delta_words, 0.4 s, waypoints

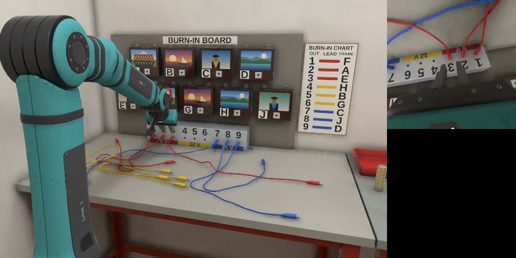R -106 394 1233, 14 70 69, -98 0 20, 24. Camera 1277, 0 30 95, 100 1 0

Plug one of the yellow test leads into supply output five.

R left 29 up 46 near 39 tipnear 2 ccw 27
